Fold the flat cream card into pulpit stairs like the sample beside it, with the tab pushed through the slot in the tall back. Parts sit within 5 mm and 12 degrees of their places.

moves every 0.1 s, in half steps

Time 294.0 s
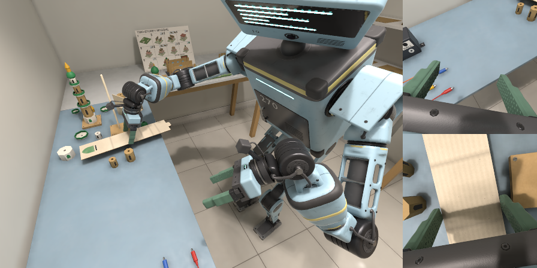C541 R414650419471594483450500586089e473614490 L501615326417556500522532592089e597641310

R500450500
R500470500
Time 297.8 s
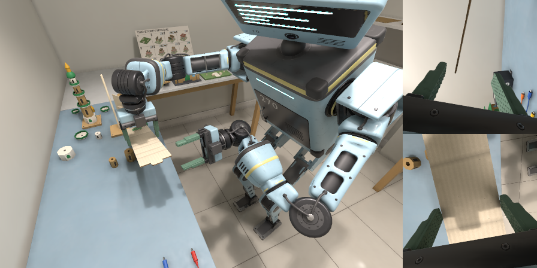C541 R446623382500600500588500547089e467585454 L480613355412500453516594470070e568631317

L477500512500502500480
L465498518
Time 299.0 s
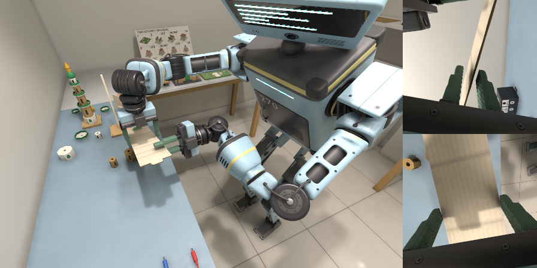C541 R446623382500600500588500547089e467585455 L461612361411500455515594469021e557628326

L500500500500500500478
hold
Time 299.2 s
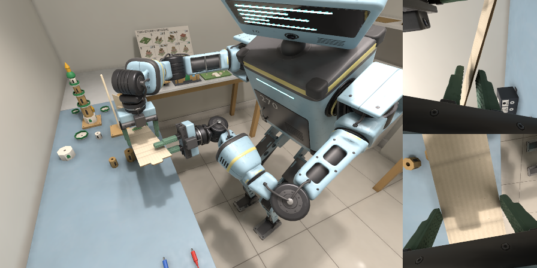C541 R446623382500600500588500547089e467585455 L461612361411500455515594469013e557628326

hold
hold
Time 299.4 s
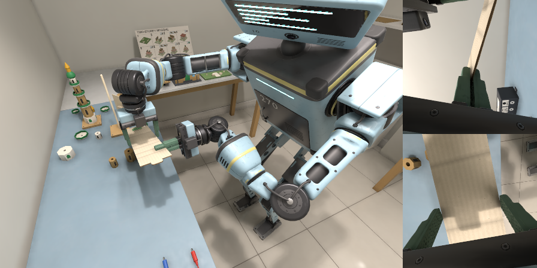C541 R446623382500600500588500547089e467585455 L461612361411500455515594469002e557628326

hold
hold
R500500500499500502515
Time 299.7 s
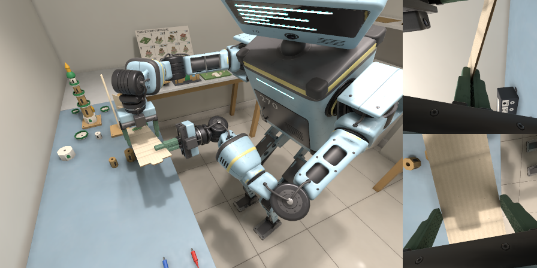C541 R446623382500600500588500547089e467585455 L461612361411500455515594469002e557628326

hold
R500500500500500500500
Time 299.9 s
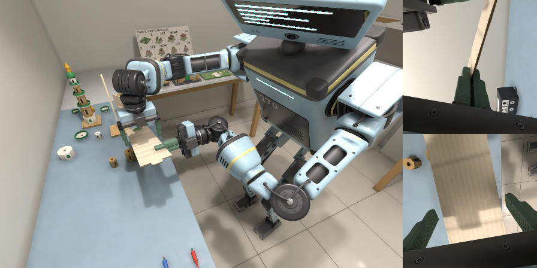C541 R446623382500600499588501547104e467585455 L461612361411500455515594469002e557628326

L500500500
R500496500
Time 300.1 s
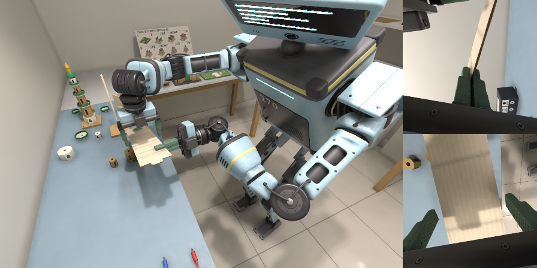C541 R446623382500600500588500547104e467585455 L461612361411500455515594469002e557628326

R500486500
R499474504499494502500e498474508 L499504502502500501500
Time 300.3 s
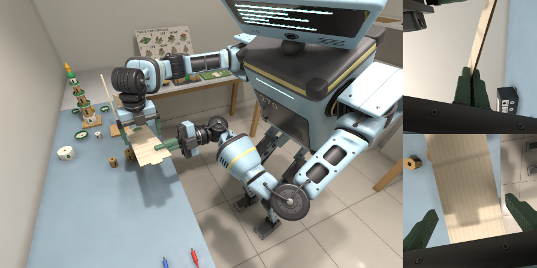C541 R446621382500600499588500548104e467585455 L461612361411500455515594469002e557628326

R498464512496488505500e494462525 L498512506505502504500
R495460522493482508497e492464539 L496522513513502506500
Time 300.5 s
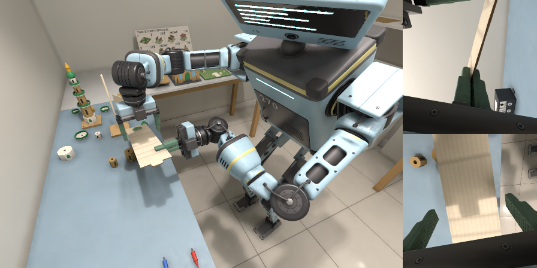C541 R446616384497600498585504553104e466580457 L461614362410500456514595472002e558629327

R493462527490474512500 L493534521522502511500
R492464531488470513497 L492542525527502513500
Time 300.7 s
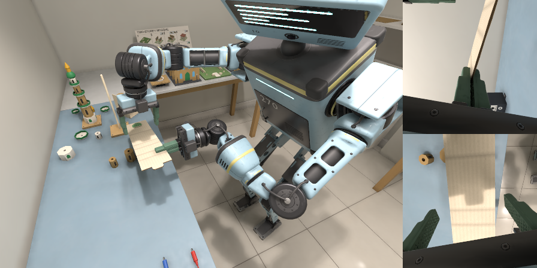C541 R445612387493599493578510561098e465578462 L460618364410500456509598481002e558632329

R492462531488470513500 L492546527529502513500
R494464532489468513500 L491548529529502515500
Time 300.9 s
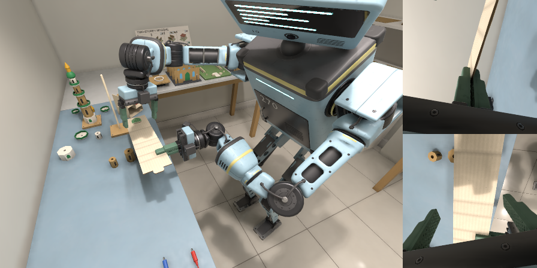C541 R444608391489599487570517569098e465577469 L459623367410501457504600493002e559635333

R495464530489468513500 L491550529529502515500
R494464532488468513496 L491550529529502513500e506522533
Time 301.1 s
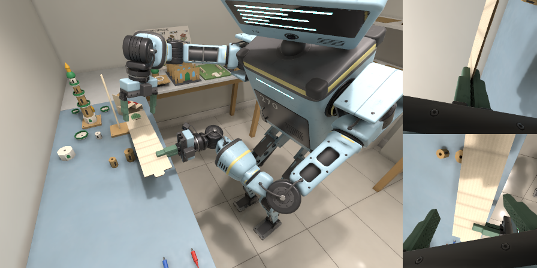C541 R443604394486597481560523577094e464576475 L458629371409500458498600504002e561639337

R494464532488470513500 L491548529529502513500e504518533
R494466532489470513500 L492548527529502513500
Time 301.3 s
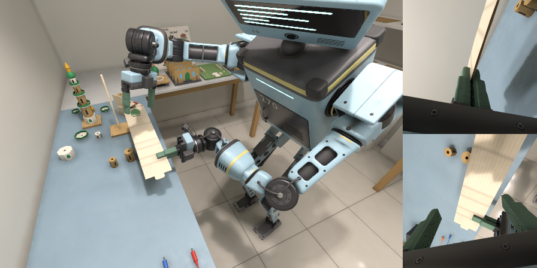C541 R443600398483595475549530582094e465576481 L457634374409501458493599516002e561641341

R494464532489468513500 L492548527531502514500
R495464530488468513495 L492548527531502514500
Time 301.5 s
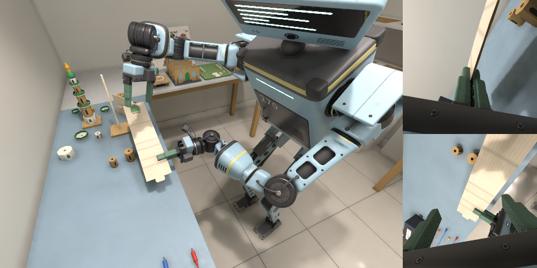C541 R442596401482593468537536586089e465576486 L456639377409501459488595528002e562643345

R494464532488470513500 L491548529529502513500
R494464532489470513500 L491548529529502513500
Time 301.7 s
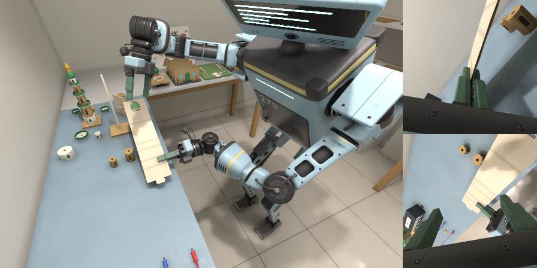C541 R441592405481591462525542588089e466576492 L455645380408501460484591538002e563645349

R497464530489468513500 L492544527529502513500
R497464530489468513496 L493536521524502512500
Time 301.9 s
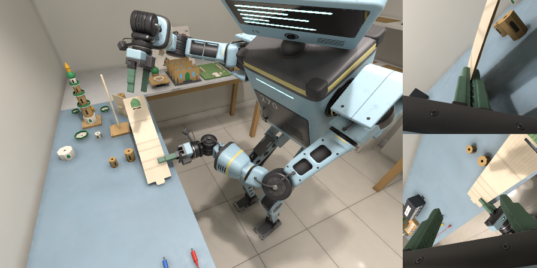C541 R441588408482588456511546588085e468576497 L454649383408500460480585548002e563646353

R496464532488468513500 L495526515517502507500
R497462530488468513500 L497516510509500505500
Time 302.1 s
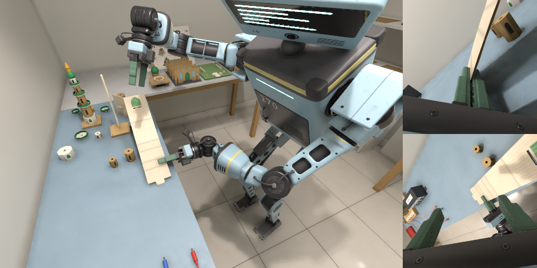C541 R441584412483585450498551586085e469576502 L454651384408500461478582552002e563647356

R497462530489470513500 L499508504504500501500
R497464530489470513496 L500504500513500504500
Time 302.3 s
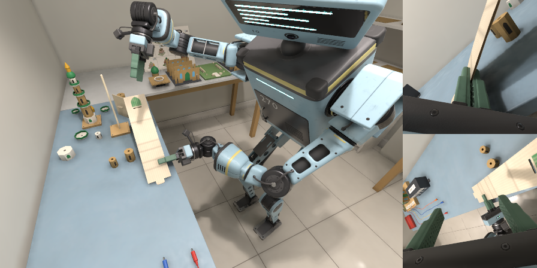C541 R440580415485582445485554583081e471576505 L454652385408500461477581553002e563647357

R497466530488470513500 L501500498531500514500e504502501
R498472525491476510500 L500502500552500523500
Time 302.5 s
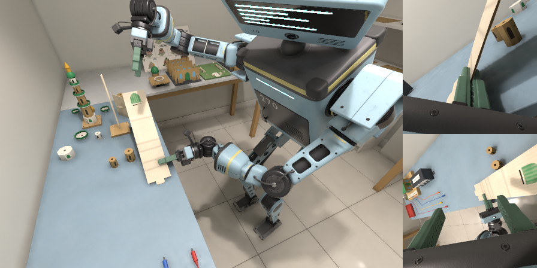C541 R440576418488578439474556578081e472577509 L454652384408500461472571565002e564647357

R499480516494482506500 L500502500568500530500
R499488510497490503500 L500502500577500535500
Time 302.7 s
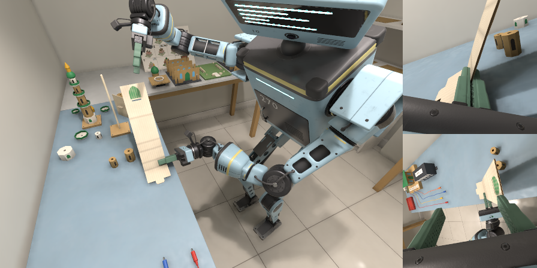C541 R440574420490577437468557576081e473577510 L454652384408500461465547581002e565648359

L502502501579500535500e512510514
L502502501581500536500
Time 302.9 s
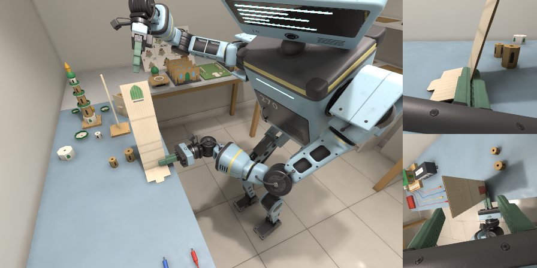C541 R440574420490577437468557575081e473577511 L454652384408500461461516591002e567650360

L500500500581500536500
L499500502572502531500
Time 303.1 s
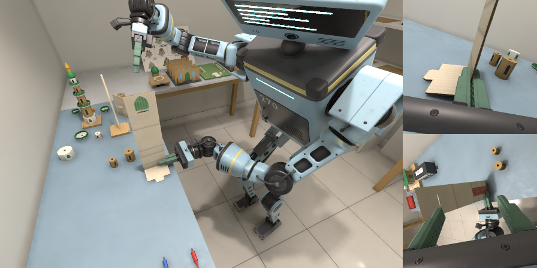C541 R440574420490577437468557575081e473577511 L454652384408500461461483591002e568651363

L499500502559500527500
L500502500529500513500
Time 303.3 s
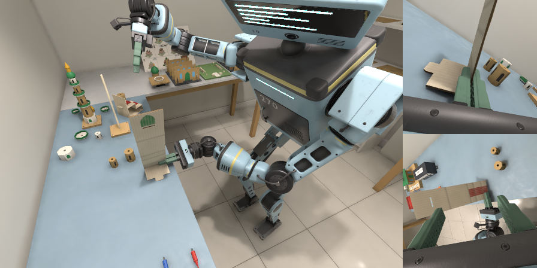C541 R440574420490577437468557575081e473577511 L454652385408500461463463586002e569652364

L500502500489500494500e497498491
L501500498456500480500
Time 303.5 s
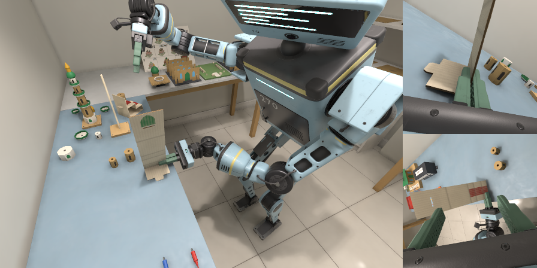C541 R440574420490577437468557575081e473577511 L454652385408500461462473589002e569651364

L499498497434500471500
L498500499425500466500
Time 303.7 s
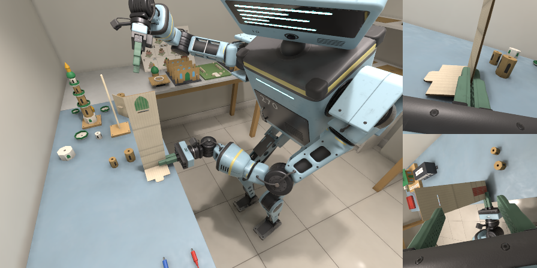C541 R440574420490577437468557575081e473577511 L454652384408500461461503592002e568651362

L500500500423500465500e485488481
L500500500431500468500
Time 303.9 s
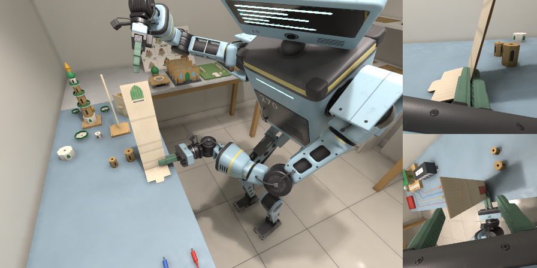C541 R440574420490577437468557575081e473577511 L454652384408500461463534586002e567650360

L500498500443500474500
L500500500461500484500
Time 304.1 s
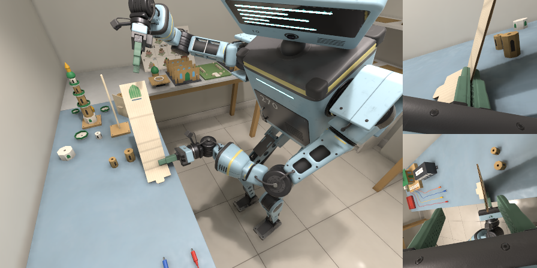C541 R440574420490577437468557575081e473577511 L454652385408500461467553578002e565649359

L501498498482500492500
L500500500
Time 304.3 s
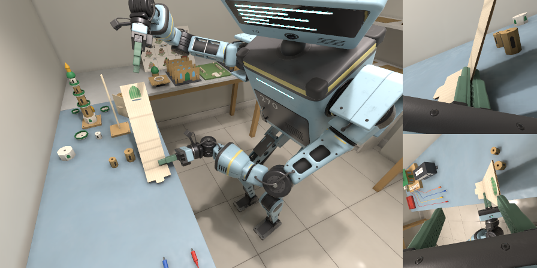C541 R440574420490577437468557575081e473577511 L454652384408500461468558575002e565649358

hold
hold
L500500500
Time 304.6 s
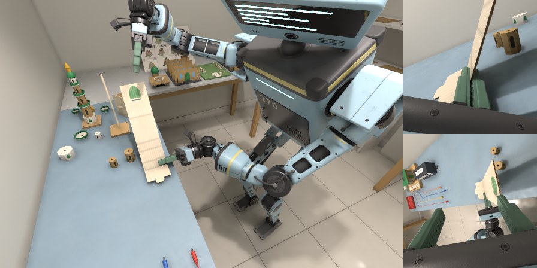C541 R440574420490577437468557575081e473577511 L454652384408500461468558575002e565648358

R500502500499500502493
R495512503
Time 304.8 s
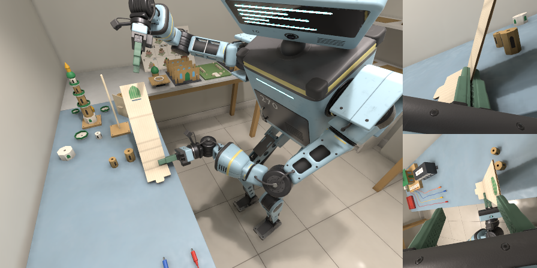C541 R440574420490577437468557575074e473577511 L454652384408500461468558575002e565648358

R489526503500498500488
R484540505499498497500
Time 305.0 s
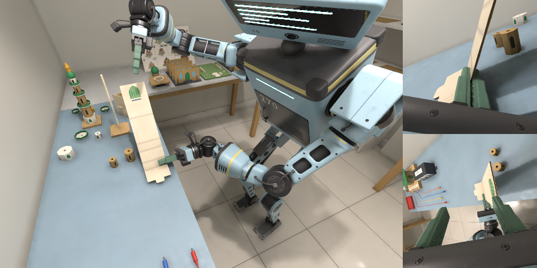C541 R439577420490577437467557575062e473578512 L454652384408500461468557575002e565648358

R479552508499498497487
R477554507e508514515
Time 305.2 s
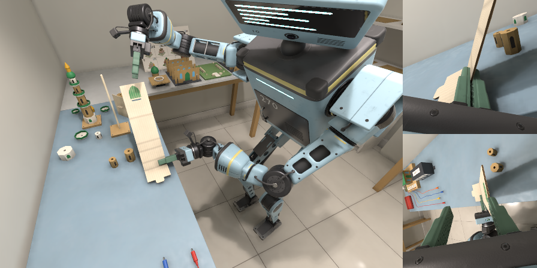C541 R436582421491577436467558575049e474580513 L454652384408500461468557575002e565648358

R479552502498498499482
R485544495
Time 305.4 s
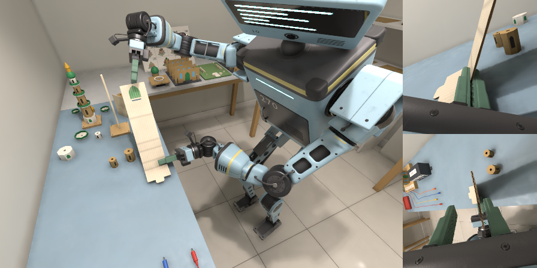C541 R434588421492576436467559574035e475582515 L454652384408500461468557575002e565649358

R490538491500500500487
R493528487
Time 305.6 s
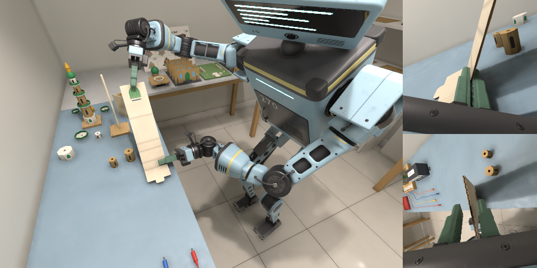C541 R433592420492576436467559574022e475583515 L454652384408500461468557575002e565649358

R497520489
R499510496
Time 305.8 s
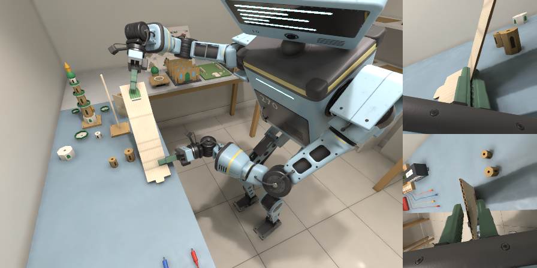C541 R433595419492576436467559574022e475584514 L454652384408500461468557575002e565649358

hold
hold
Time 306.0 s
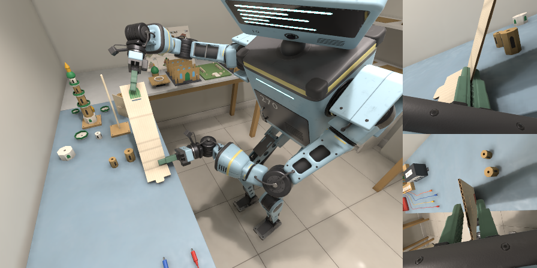C541 R433595419492576436467559574022e475584514 L454652384408500461468557575002e565649358

R500500500500500500478
hold
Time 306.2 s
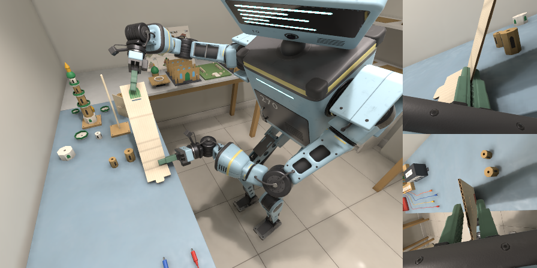C541 R433595419492576436467559574019e475584514 L454652384408500461468557575002e565649358

hold
hold
